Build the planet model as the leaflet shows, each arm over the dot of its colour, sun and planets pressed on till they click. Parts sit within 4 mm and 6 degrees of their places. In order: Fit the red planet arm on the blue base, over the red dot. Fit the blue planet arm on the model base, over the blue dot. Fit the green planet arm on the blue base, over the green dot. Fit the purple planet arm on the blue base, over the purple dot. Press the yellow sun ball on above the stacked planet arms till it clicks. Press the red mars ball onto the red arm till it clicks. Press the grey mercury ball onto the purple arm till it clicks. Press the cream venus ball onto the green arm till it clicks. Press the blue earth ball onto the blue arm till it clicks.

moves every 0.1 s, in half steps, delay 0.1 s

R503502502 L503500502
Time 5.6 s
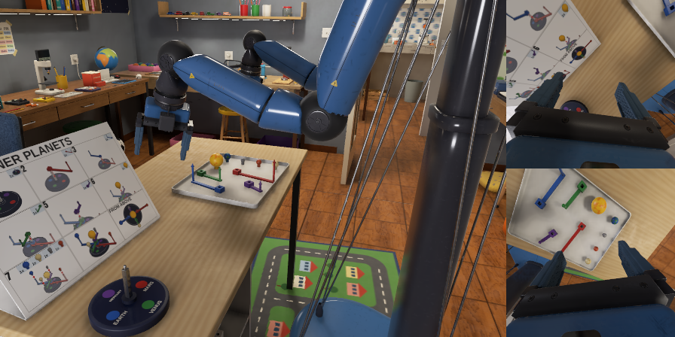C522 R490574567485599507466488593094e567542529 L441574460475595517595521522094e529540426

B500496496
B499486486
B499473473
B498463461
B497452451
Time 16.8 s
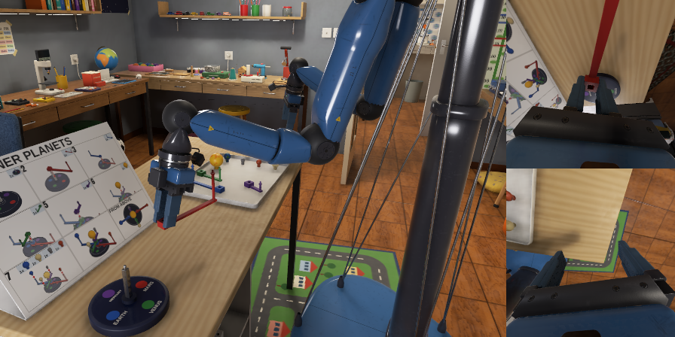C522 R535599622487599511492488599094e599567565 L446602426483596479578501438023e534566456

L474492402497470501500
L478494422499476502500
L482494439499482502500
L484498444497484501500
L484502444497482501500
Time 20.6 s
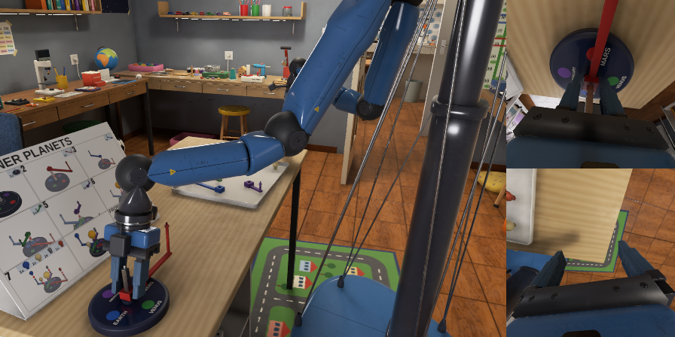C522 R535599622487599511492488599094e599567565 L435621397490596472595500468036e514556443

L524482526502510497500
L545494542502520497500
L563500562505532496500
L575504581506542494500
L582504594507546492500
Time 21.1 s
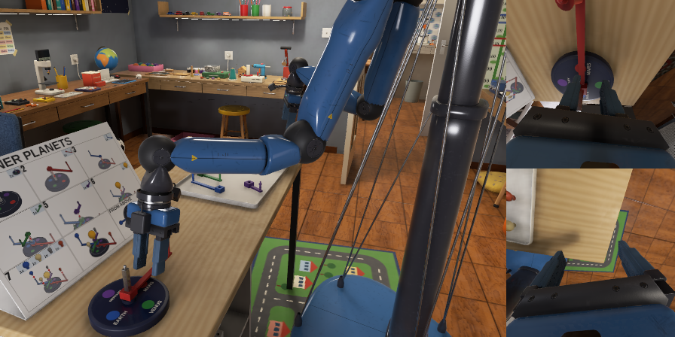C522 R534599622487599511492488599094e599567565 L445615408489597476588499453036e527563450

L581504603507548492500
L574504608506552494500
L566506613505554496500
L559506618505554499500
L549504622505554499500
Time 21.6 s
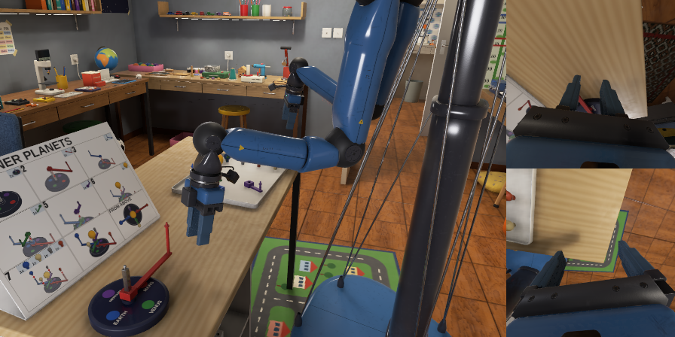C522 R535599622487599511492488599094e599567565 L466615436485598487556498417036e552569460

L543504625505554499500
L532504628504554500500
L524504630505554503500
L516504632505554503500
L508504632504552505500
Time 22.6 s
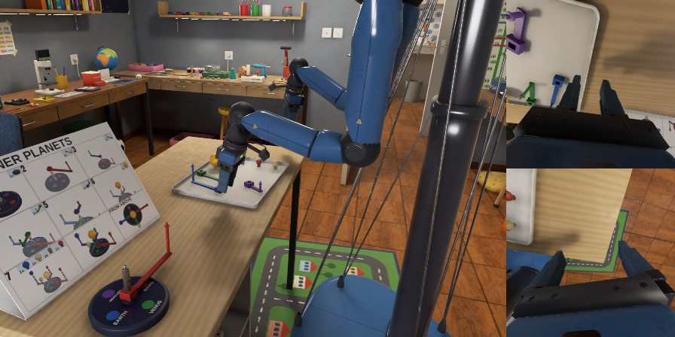C522 R535599622487599511492488599094e599567565 L476616507478597511460502408036e557569461

L481502579503528506500
L490502545502516504500
L496500514
L499500502
L500502500
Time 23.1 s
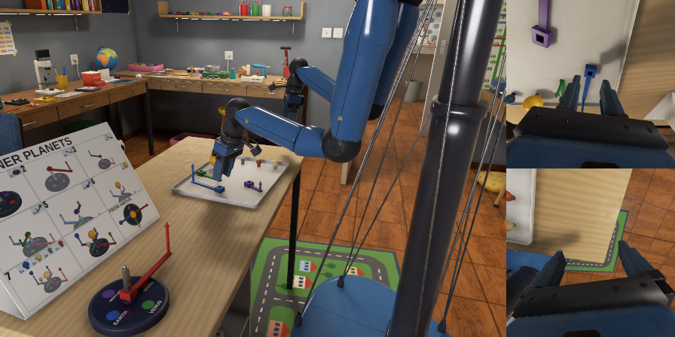C522 R535599622487599511492488599094e599567565 L472616524476596517442500419036e550568467

L500506500
L499518502500498500500
L499532506500496500500
L495540509
L491542507500498500500
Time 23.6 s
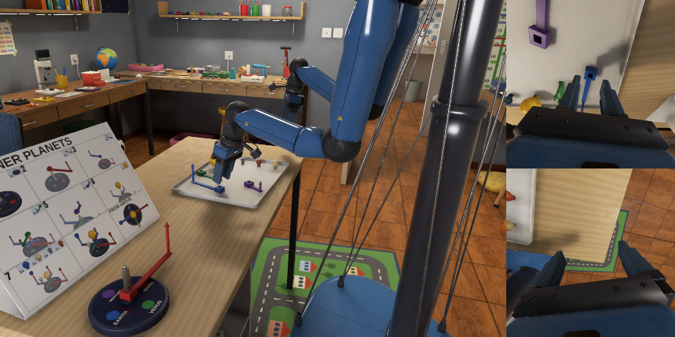C522 R535599622487599511492488599094e599567565 L472619525476596517443500418036e550568467

L493536505
L494526503
L496514502
hold
hold
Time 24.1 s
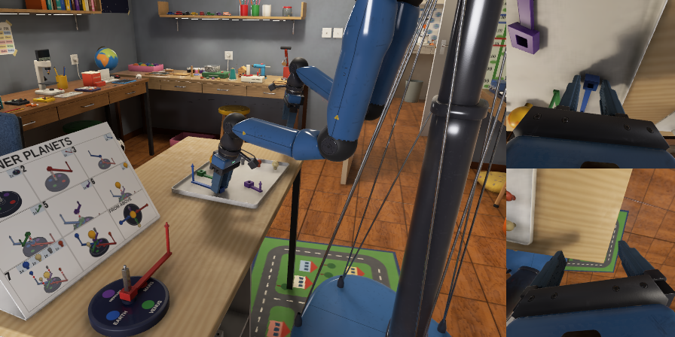C522 R535599622487599511492488599094e599567565 L470627526476596516444500417036e548568468

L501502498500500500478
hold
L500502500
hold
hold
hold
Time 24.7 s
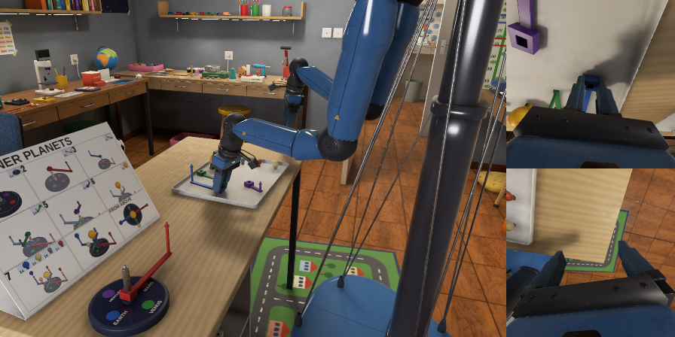C522 R535599622487599511492488599094e599567565 L470627526476596517444500417023e548568468

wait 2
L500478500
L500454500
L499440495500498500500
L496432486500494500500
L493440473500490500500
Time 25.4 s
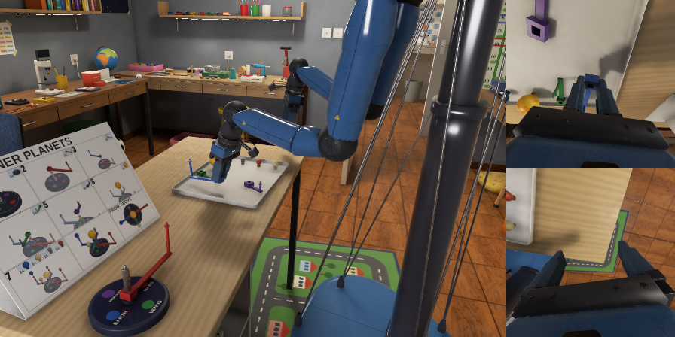C522 R535599622487599511492488599094e599567565 L470616525476596517445500417024e548568468

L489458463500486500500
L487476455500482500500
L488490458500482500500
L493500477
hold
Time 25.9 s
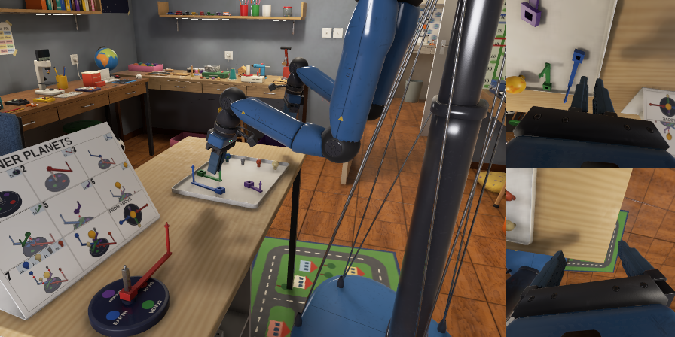C522 R535599622487599511492488599094e599567565 L467607515473595513457501410014e549568466

L500502500
L503504502500502500513
L515520514500512500500
L526536527498524499522
L528538528498526499500
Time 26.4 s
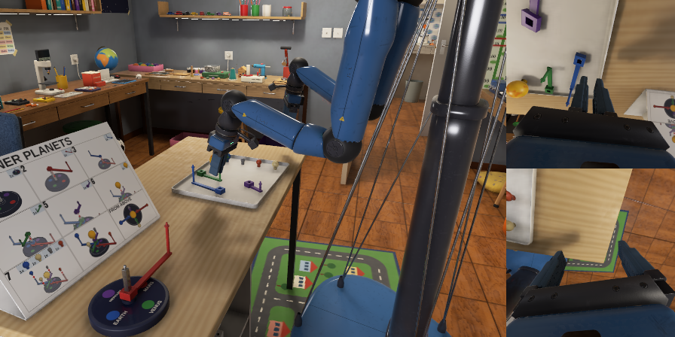C522 R535599622487599511492488599094e599567565 L469610517475596515451500413014e550568466

L524530523500520500500
L514518513502512501500
L504508505
L500502500500500500500
hold
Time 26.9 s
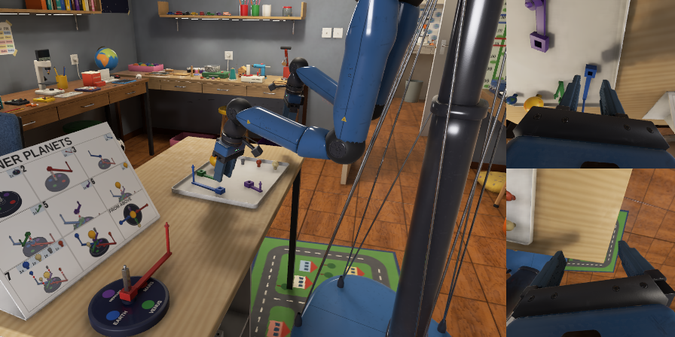C522 R535599622487599511492488599094e599567565 L473615522477596518440500420036e552569465

hold
hold
L498520503
L496536507
L493544508500498500500
L491544507
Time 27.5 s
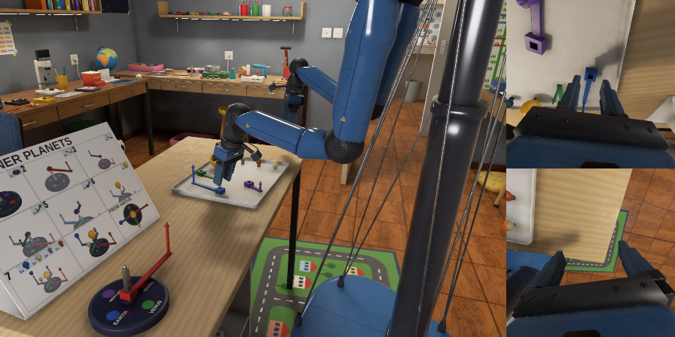C522 R535599622487599511492488599094e599567565 L473620523477596517440500420036e551569465

L491536507
L494526506
L499516502
hold
hold
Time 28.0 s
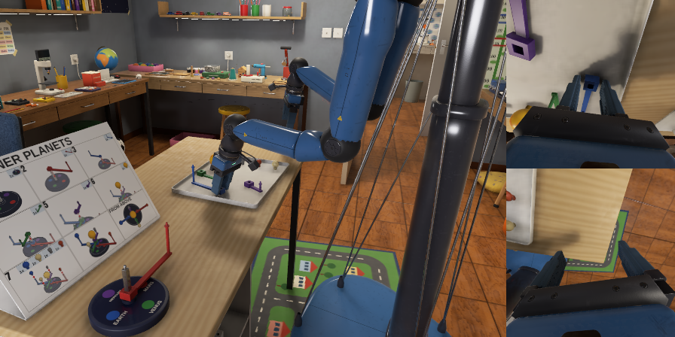C522 R535599622487599511492488599094e599567565 L471627524477596517441500419036e549568467

L500500500500500500478
hold
hold
hold
hold
hold
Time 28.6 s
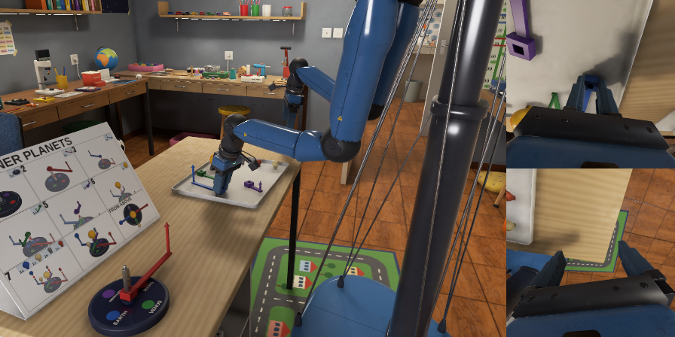C522 R535599622487599511492488599094e599567565 L471627524477596517441500419023e549568467

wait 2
L500480500
L500456500
L499440495500498500500
L496434486500494500500
L492442474500490500500
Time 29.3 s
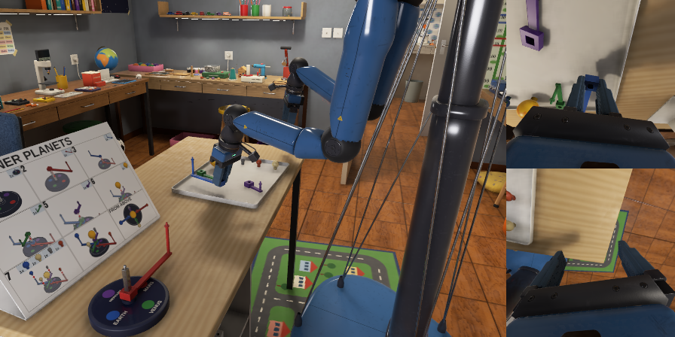C522 R535599622487599511492488599094e599567565 L471618523476596517441500419023e550568467

L489456463498486499500
L488474458498482499500
L483488450500478500500
L474492425500468500500
L468490400499458502500
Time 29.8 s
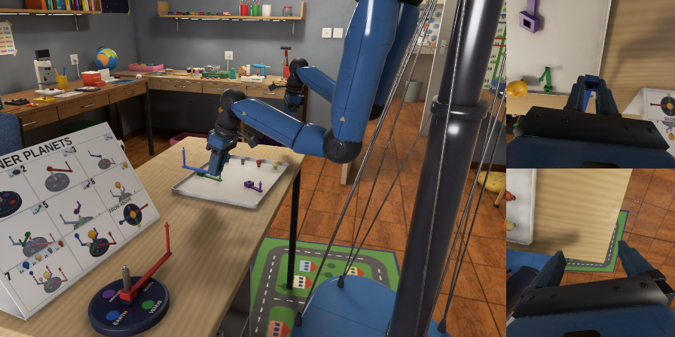C522 R535599622487599511492488599094e599567565 L468607513474596513454500411023e550569465

L465488385499452502500
L465488378500450500500
L463488377498448499500
L462488378497448501500
L462488378497448501500
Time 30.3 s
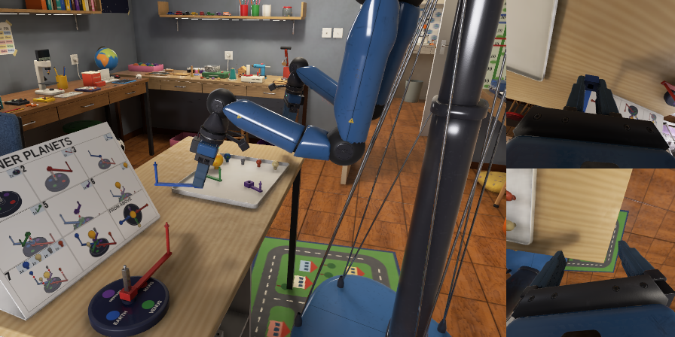C522 R535599622487599511492488599094e599567565 L458603481471596501498501400023e550569463

L463486377498448499500
L465486378498448499500
L463486377499448502500
L465486378499448502500
L465488378498448499500
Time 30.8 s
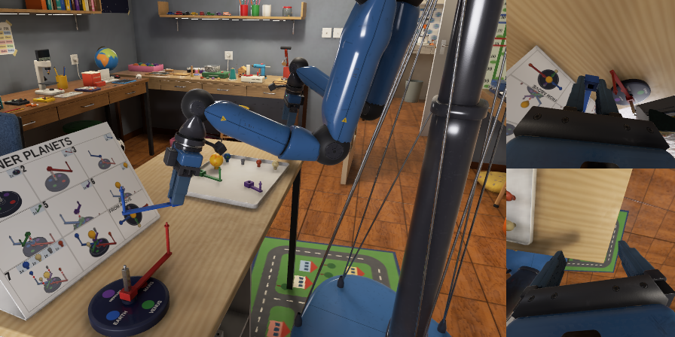C522 R535599622487599511492488599094e599567565 L448599447474596487546501411023e540567460

L466488380498450499500
L469486387497452501500
L471488402499458502500
L476490419499466502500
L481492433497472501500
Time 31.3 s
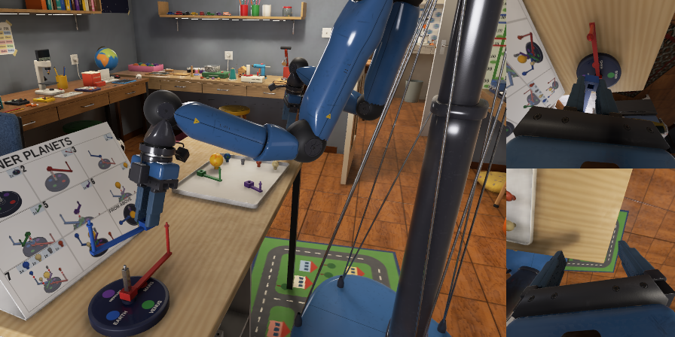C522 R535599622487599511492488599094e599567565 L440595416483596477581500441023e524562451

L484496444500476500500
L484508444500476500500
L485520443500476500500
L489528459499482502500
L495530481499492502500
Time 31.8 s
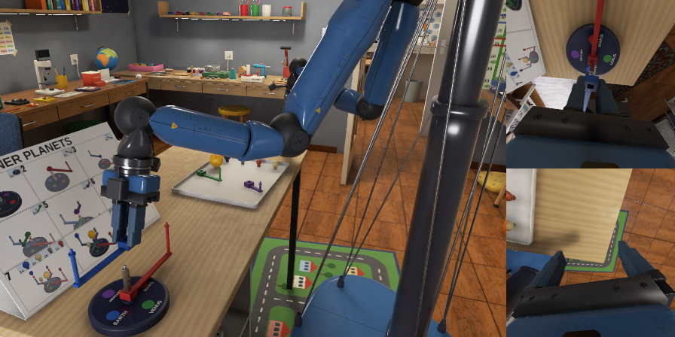C522 R535599622487599511492488599094e599567565 L435596399490596473593500464023e514556444

L499520495
hold
L502502501500500500500
hold
L500504500
